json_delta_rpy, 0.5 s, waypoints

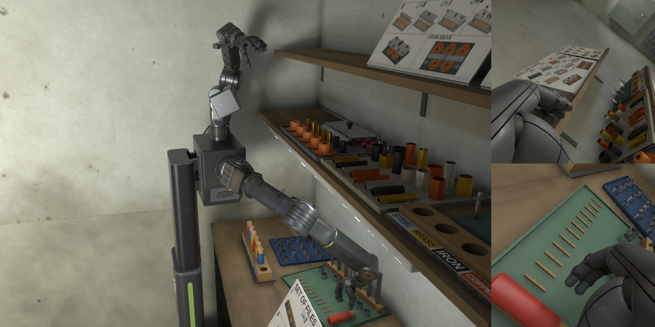R 403 -451 871, -3 -13 -99, -17 98 -12, 46, tips 13 10 105, 20 68 105, 5 69 105, -8 33 55, -18 33 50. L 181 -84 1701, 30 -53 -80, -18 79 -59, 81, tips 13 10 103, 18 -89 104, 3 -90 105, -11 -90 102, -24 -88 86. Base. Camera -227 -1563 1816, 23 92 -32, 97 -25 -2

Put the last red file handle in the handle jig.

{"right": {"position": {"x": 1.9, "y": -3.9, "z": -5.6}, "rotation": {"roll": -3.1, "pitch": 2.6, "yaw": -1.6}, "grip": 0.56, "index": {"index_x": 0.0, "index_y": 0.5, "index_z": 0.0}, "middle": {"middle_x": -0.1, "middle_y": -0.6, "middle_z": 0.0}, "ring": {"ring_x": 0.0, "ring_y": 0.1, "ring_z": -0.5}, "little": {"little_x": 0.6, "little_y": -0.1, "little_z": -1.1}}, "left": {"position": {"x": -0.5, "y": 0.3, "z": 0.0}}, "base": {"forward": -0.3, "left": 0.0, "turn_left": 0.0}}
